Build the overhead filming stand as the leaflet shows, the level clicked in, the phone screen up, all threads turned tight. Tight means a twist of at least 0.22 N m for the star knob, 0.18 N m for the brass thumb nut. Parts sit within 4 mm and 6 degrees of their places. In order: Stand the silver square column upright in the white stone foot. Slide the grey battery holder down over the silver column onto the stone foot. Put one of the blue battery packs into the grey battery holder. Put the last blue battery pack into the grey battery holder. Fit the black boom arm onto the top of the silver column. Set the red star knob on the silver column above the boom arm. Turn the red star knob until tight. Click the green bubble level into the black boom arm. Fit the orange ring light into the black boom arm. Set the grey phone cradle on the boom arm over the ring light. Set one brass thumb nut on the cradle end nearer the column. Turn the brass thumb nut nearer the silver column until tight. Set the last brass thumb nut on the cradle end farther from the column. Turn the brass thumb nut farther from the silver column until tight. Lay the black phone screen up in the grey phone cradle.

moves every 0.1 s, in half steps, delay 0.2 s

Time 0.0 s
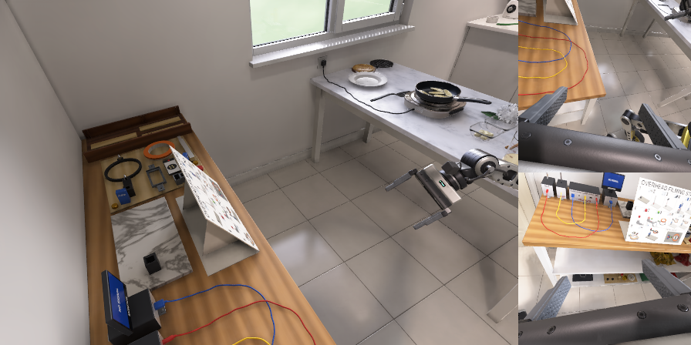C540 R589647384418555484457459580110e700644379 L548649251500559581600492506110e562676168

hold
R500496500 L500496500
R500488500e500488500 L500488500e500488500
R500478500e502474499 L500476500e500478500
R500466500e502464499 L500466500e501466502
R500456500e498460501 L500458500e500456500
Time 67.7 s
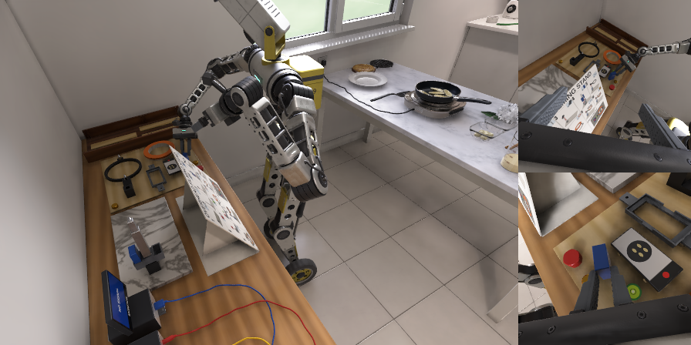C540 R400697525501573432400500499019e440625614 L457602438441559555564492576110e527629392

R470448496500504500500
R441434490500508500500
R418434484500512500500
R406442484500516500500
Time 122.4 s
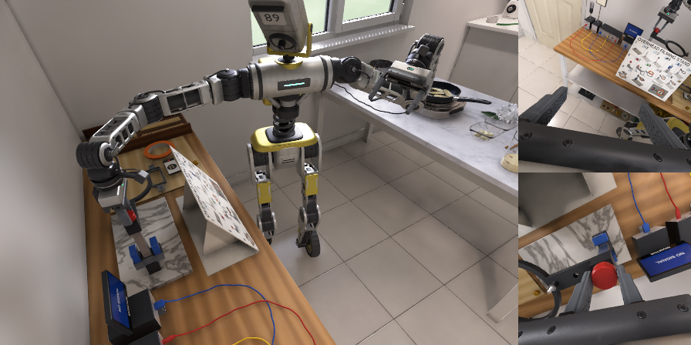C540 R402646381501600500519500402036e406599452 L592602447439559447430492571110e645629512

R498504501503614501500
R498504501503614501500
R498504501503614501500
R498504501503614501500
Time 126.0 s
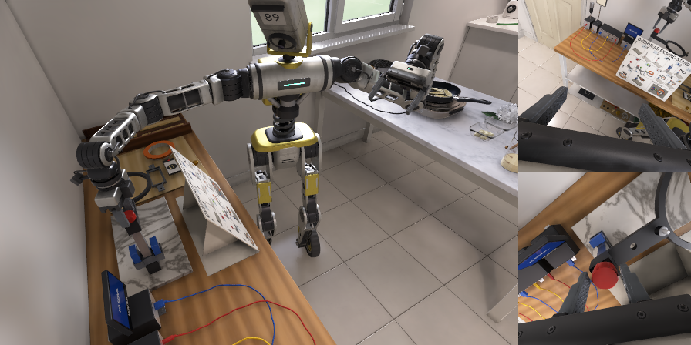C540 R402646381500600500477500597047e406598452 L592602447439559447430492571110e645629512

R500500500500386500500
R500500500500386500500
R500500500500388500500
R500502500500388500500
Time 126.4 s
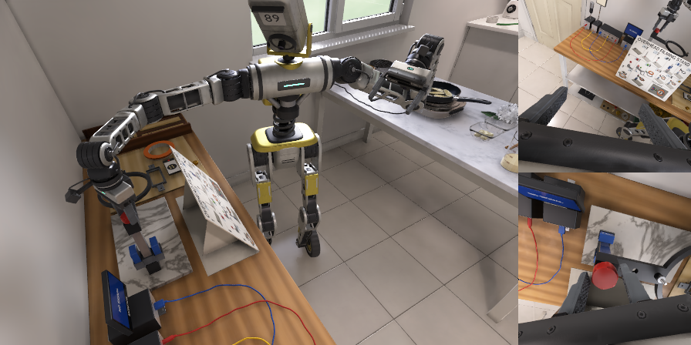C540 R401645381500600500412500548047e406598452 L592602447439559447430492571110e645629512

R500502500500386500500
R500500500500386500500
R500498500500386500500
R500500500500386500500
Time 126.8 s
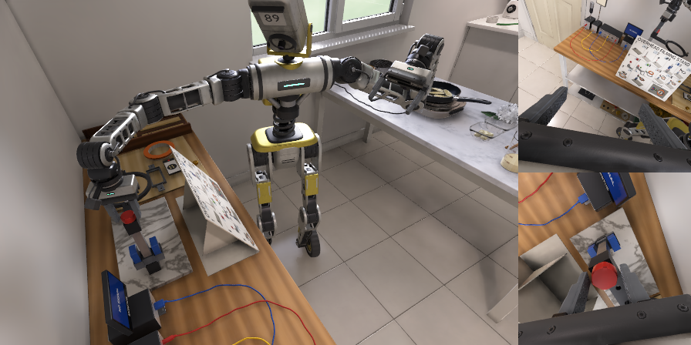C540 R402646381500600500405500468047e406599452 L592602447439559447430492571110e645629512

R500500500500386500500e501494502
R500500500500386500500
R500500500500386500500
R500502500500386500500
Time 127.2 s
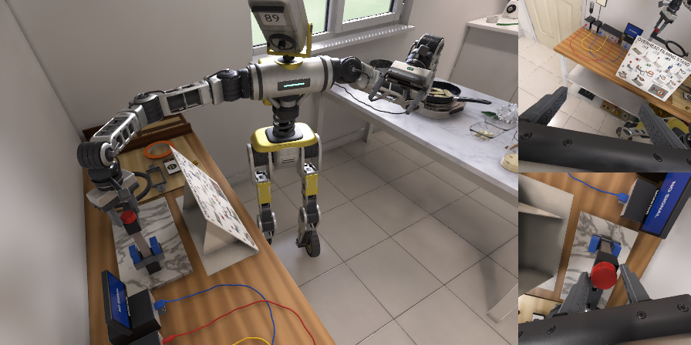C540 R401646381500600500460500408047e406598452 L592602447439559447430492571110e645629512

R500500500500386500500
R500500500500386500500
R500500500500386500500
R500500500500386500500
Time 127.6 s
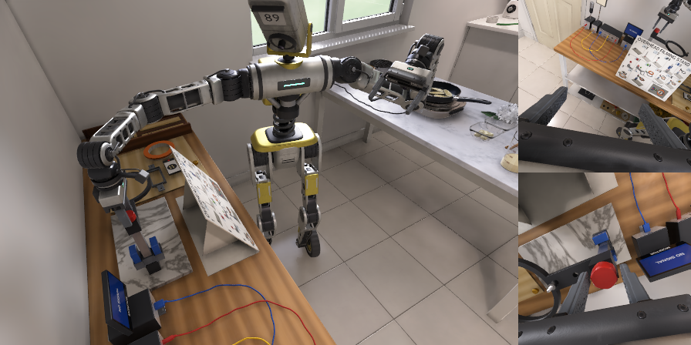C540 R402646381500600500541500409047e406598453 L592602447439559447430492571110e645629512

R500500500500394500500
R500500500500434500500
R500500500500476500500
hold
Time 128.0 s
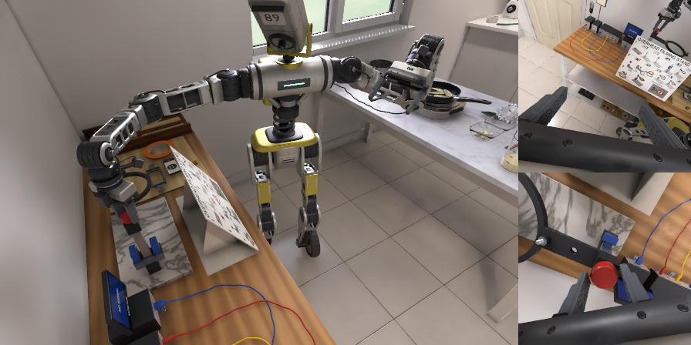C540 R402646381500600499594500467047e406599453 L592602447439559447430492571110e645629512

R500500500500500500492
hold
R500500500500500500492
hold
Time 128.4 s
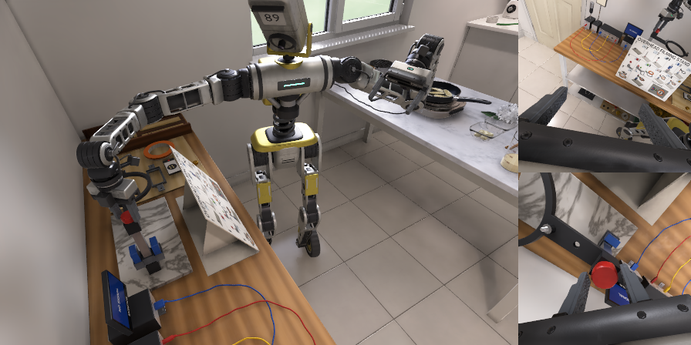C540 R401646381500600499597500478041e406599453 L592602447439559447430492571110e645629512

R500500500500500500492
hold
R500500500500508500500
R500500500500544500500
R500500500502584499500e502494499
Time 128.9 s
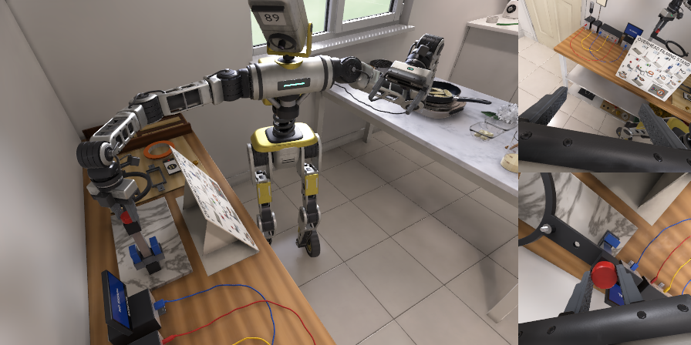C540 R402646381500600499598500478036e406599453 L592602447439559447430492571110e645629512

R500502500502604499500
R500502500501606502500
R500502500501606502500
R498504501501608502500
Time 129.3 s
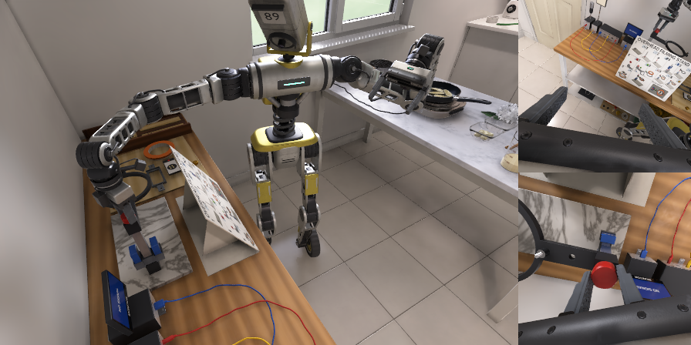C540 R402646381501600500575499433036e406598452 L592602447439559447431492571110e645629512

R498504501500610500500
R498504501500608500500
R498504501501608502500
R500504500503608501500
